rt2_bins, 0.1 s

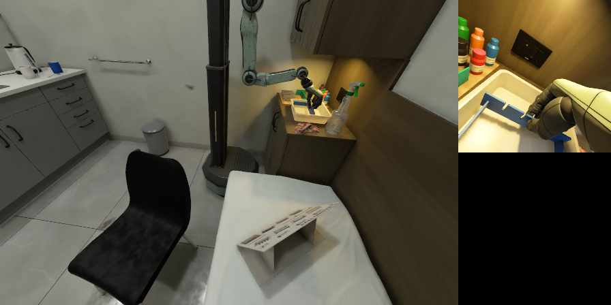R 580 -8 890, 5 3 -100, 99 -14 5, 0, tips 20 45 149, 32 61 150, 9 65 149, -14 51 67. Base. Camera 164 -1278 1375, -11 78 -62, 99 17 3

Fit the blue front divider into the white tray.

0 127 128 124 128 128 128 255 128 128 128 128 128 128 128 128 128 128 128 128 128 128 128
